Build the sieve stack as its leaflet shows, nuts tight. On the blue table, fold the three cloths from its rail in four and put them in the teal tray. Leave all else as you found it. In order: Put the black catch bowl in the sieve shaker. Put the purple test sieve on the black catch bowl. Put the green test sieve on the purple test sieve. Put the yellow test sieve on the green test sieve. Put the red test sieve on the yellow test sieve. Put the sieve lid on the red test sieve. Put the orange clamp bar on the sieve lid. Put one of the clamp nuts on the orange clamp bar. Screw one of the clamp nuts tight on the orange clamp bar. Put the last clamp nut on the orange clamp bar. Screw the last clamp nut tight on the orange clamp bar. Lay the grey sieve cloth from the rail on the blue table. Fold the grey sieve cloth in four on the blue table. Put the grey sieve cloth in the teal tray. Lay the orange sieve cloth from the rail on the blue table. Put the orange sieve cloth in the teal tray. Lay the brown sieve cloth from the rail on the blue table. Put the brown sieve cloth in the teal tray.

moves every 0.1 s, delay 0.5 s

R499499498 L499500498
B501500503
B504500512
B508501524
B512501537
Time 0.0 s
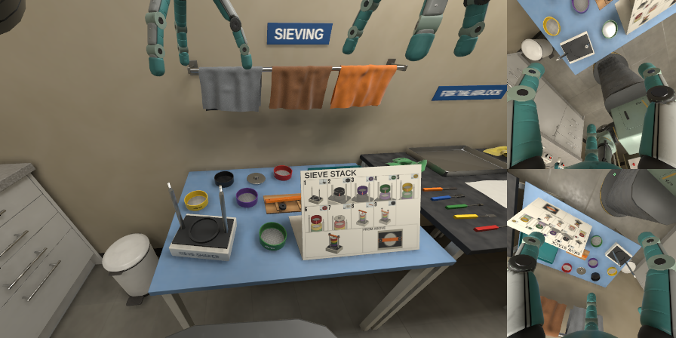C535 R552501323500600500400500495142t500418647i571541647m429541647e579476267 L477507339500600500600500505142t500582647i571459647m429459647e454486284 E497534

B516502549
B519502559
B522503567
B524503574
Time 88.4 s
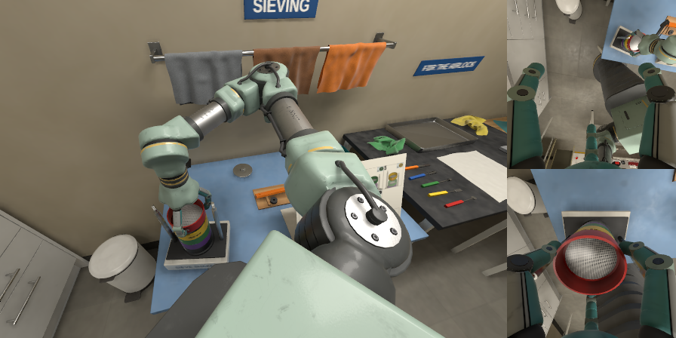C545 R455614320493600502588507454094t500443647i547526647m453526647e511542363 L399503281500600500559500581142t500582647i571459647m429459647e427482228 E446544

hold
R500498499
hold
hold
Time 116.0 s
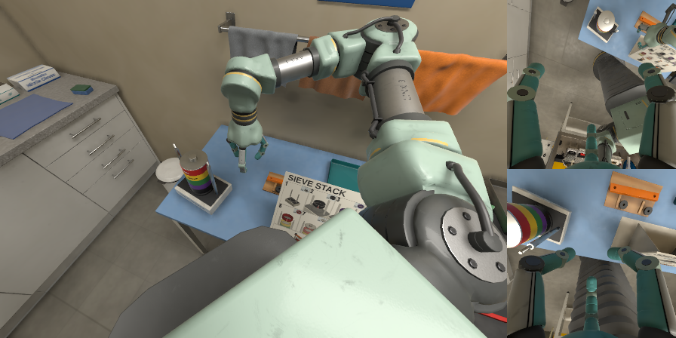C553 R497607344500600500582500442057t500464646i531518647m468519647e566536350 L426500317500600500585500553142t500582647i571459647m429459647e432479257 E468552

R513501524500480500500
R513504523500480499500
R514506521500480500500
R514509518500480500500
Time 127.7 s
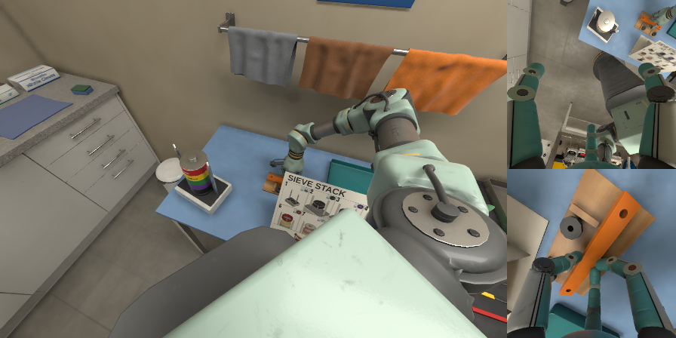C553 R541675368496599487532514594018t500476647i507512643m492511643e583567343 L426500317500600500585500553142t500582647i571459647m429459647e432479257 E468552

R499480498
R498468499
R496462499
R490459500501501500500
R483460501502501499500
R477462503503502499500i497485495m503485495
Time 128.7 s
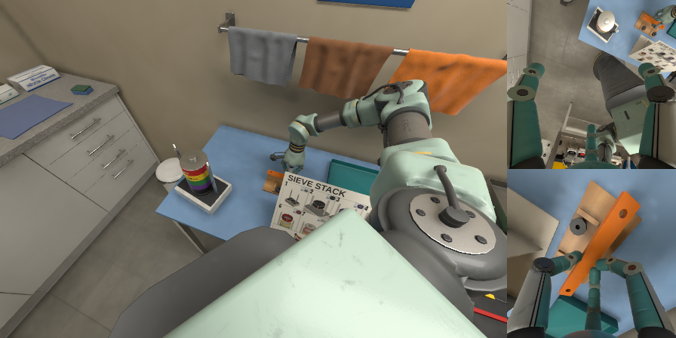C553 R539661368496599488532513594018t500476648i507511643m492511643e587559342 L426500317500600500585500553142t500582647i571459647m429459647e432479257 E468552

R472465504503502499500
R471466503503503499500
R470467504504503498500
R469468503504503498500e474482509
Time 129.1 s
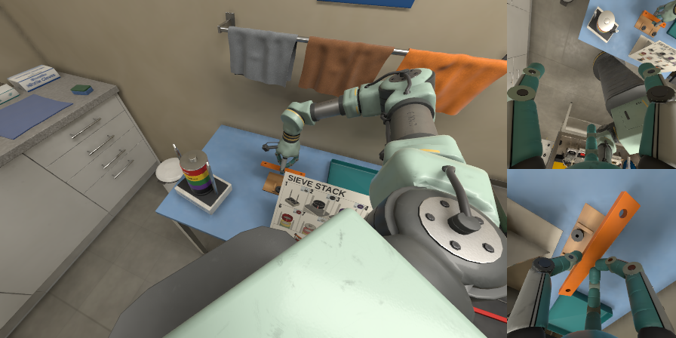C553 R531649370496600491535509593018t500476648i507511643m492511643e585554344 L426500317500600500585500553142t500582647i571459647m429459647e432479257 E468552

R468470503505502497500
R466471502505503497500
R465473502505503497500
R464473501505503498500i498485495m502485495
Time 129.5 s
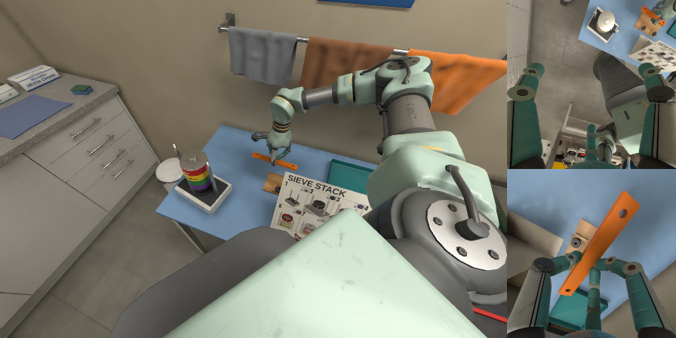C553 R521638372497600495538506593018t500476648i507511643m492511643e579549347 L426500317500600500585500553142t500582647i571459647m429459647e432479257 E468552

R464474501505503498500
R464474502505503497500
R464474502505504497500
R463474502506503497500
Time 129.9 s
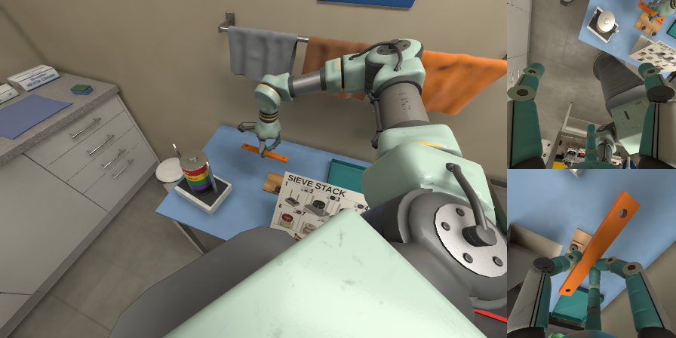C553 R510628374501600501541499591018t500476648i507511643m492511643e569542350 L426500317500600500585500553142t500582647i571459647m429459647e432479257 E468552

R463474501506503497500
R463474501506503497500
R464474501505504497500
R464475499505504497500
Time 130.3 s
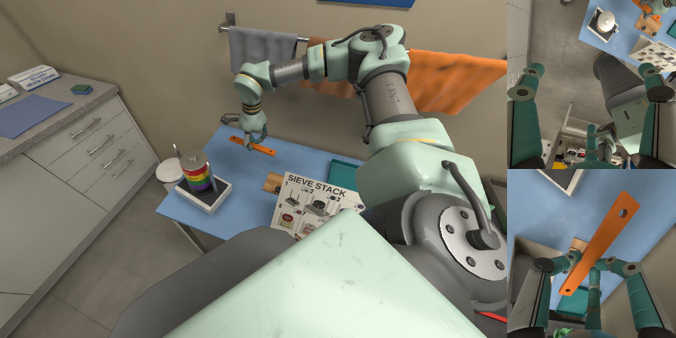C553 R498620375504600506544493590018t500476648i507511643m492511643e557537351 L426500317500600500585500553142t500582647i571459647m429459647e432479257 E468552

R463478497505503498500i499485494m501485495
R462481491504502498500
R462486485503501499500
R463491478
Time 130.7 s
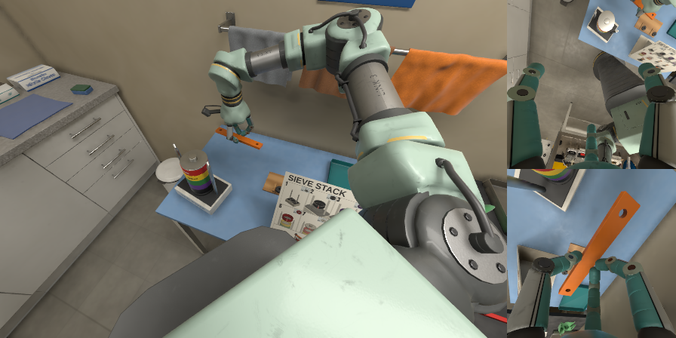C553 R485611377508599513547485587018t500475648i507511643m492511643e544531351 L426500317500600500585500553142t500582647i571459647m429459647e433479257 E468552

R465495475
R466498472
R467498472i499485495m500485496
R466498471
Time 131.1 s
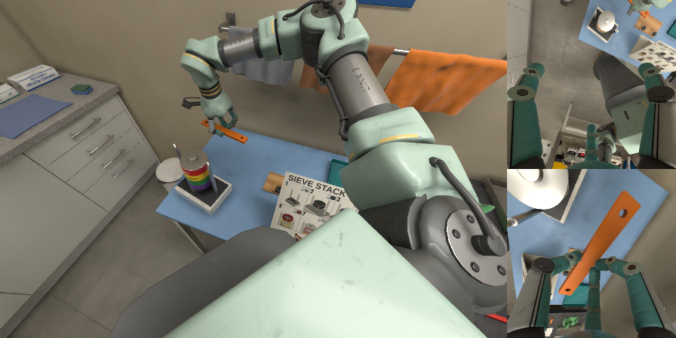C553 R473604376511598517550479584018t500475648i507511642m492511643e531528349 L426500317500600500585500553142t500582647i571459647m429459647e433479257 E468552

R467499472
R473505476
R480511482
R489515489
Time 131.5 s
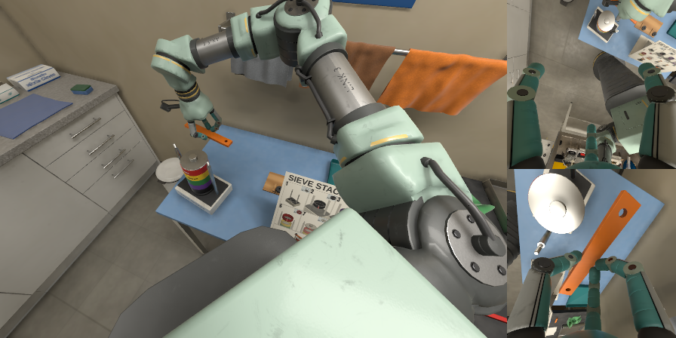C553 R460603368512598518550478584018t500475648i508511642m492510643e520527347 L426500317500600500585500553142t500582647i571459647m429459647e433479257 E468552

R495514495
R500509498
hold
hold
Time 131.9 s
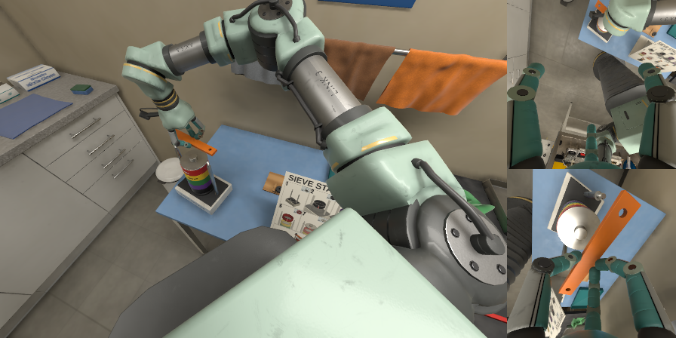C553 R450604359512598518550478584018t500475648i508511642m492510643e510528344 L426500317500600500585500553142t500582647i571459647m429459647e433479257 E468552

hold
hold
R500499499
R501500500499501500500
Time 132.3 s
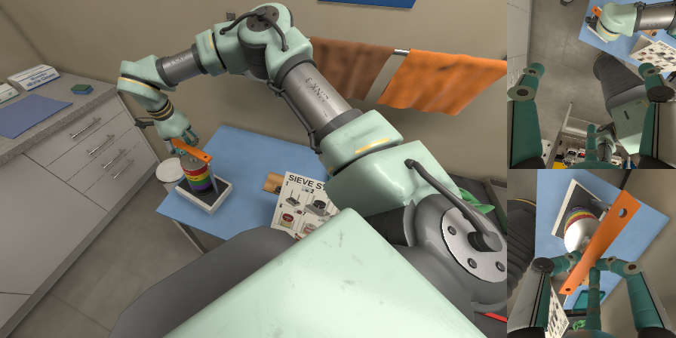C553 R447609358512598518550478584018t500475648i508511642m492510643e509531343 L426500317500600500585500553142t500582647i571459647m429459647e433479257 E468552

R501501500498501500500
R502502500497501500500
R502502500
R502502500498501500500t500521491i500485496m499485496
R501501500498500500500
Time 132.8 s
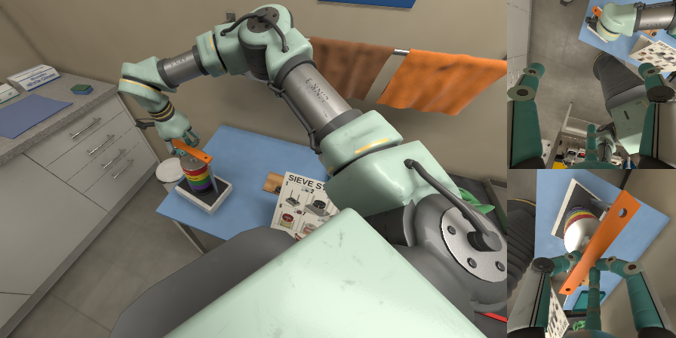C553 R448609358512598518550478584018t500475648i508511642m492510643e509531344 L426500317500600500585500553142t500582647i571459647m429459647e433479257 E468552

hold
R500499499499500500500
R501499498
hold
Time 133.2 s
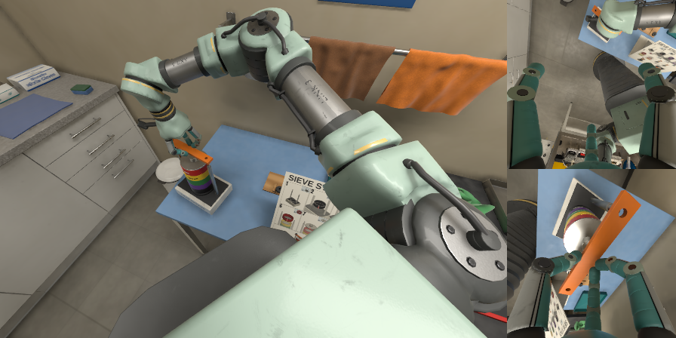C553 R448611358512598515551481584018t500475648i508511642m492510643e509533344 L426500317500600500585500553142t500582647i571459647m429459647e433479257 E468552

hold
hold
hold
hold
